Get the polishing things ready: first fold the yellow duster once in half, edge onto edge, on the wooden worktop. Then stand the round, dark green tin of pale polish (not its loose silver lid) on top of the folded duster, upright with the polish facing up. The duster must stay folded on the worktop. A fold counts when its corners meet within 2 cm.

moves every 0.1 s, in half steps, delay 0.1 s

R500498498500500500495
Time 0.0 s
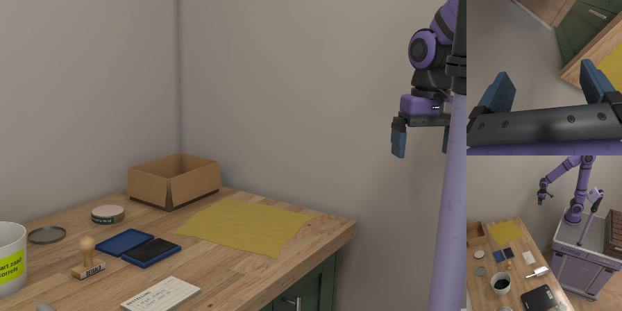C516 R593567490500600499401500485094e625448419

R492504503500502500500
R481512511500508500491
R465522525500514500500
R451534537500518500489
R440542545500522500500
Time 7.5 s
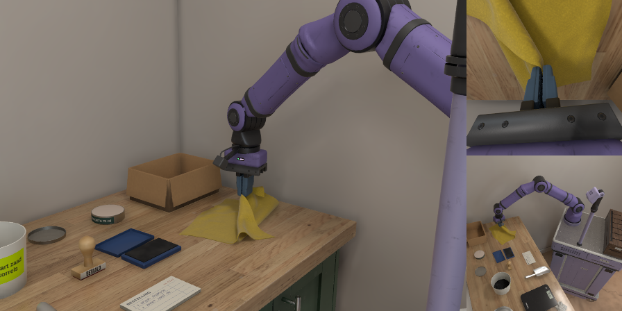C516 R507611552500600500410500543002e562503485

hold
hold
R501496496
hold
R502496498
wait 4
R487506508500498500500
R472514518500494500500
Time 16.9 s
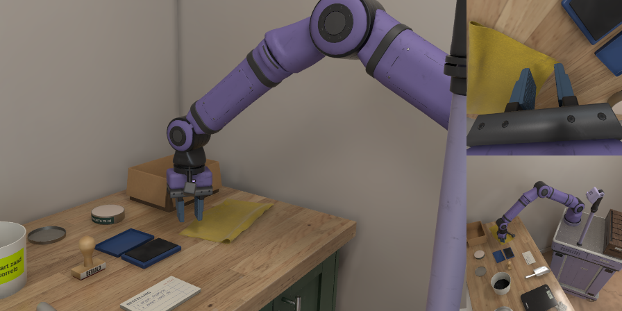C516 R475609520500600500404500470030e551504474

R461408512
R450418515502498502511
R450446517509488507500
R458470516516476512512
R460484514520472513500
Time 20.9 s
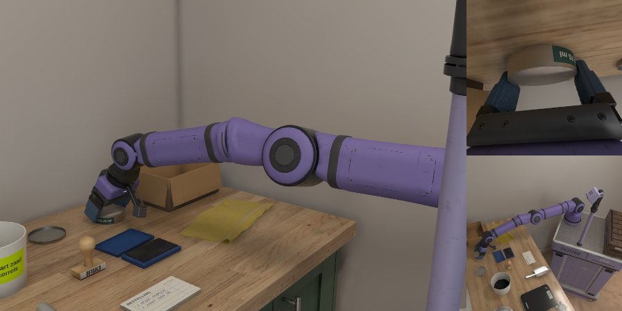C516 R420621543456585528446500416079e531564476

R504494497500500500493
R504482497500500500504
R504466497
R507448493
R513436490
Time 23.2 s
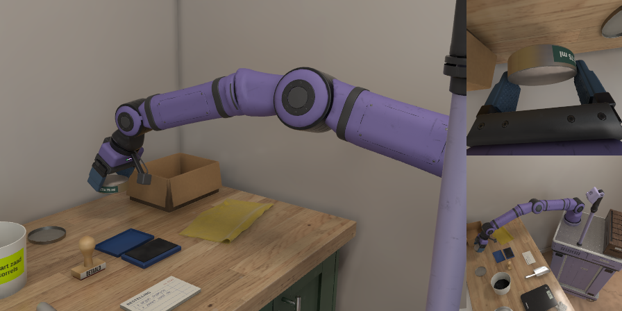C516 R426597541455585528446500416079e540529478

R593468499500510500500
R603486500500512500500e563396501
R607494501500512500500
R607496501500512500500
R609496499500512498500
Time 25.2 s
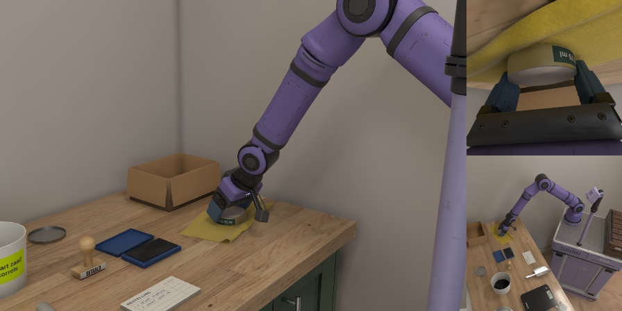C516 R496620544462585537429500429079e562497479

hold
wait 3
R500498500
hold
hold
hold
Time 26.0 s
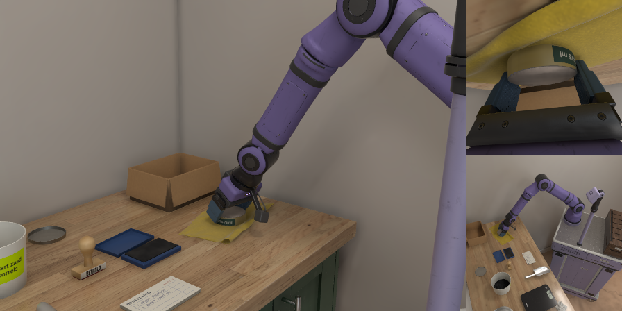C516 R496620544462585537429500429079e562497480

R500498498500500500515
hold
hold
hold
R502494498
R502480498
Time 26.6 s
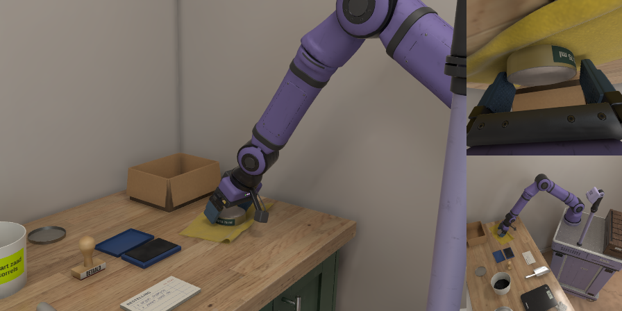C516 R495621544463585537429500429094e562497480

R502462498
R505446495
R511436490
R521426479
R532420467
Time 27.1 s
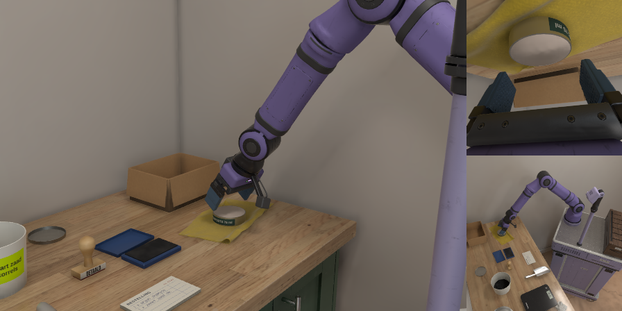C516 R497608542463585537429500429094e569487475

R537418460
R535422463
R528438470
R519460479
R510478488
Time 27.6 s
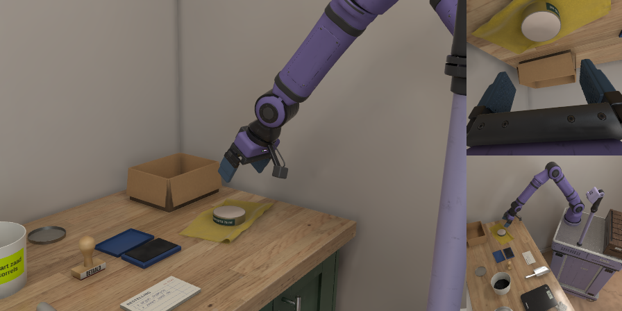C516 R505590534462585537429500429094e580473466

hold
hold
hold
hold
hold
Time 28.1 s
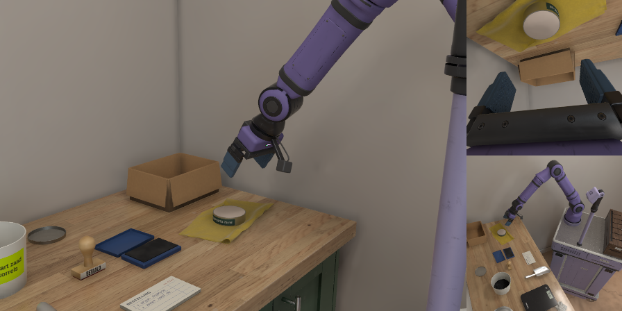C516 R506588533463585537429500429094e581473465

hold
hold
hold
hold
hold
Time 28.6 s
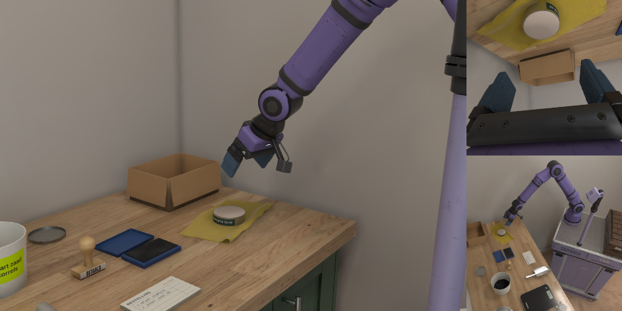C516 R506588533462585537429500429094e581473465

done
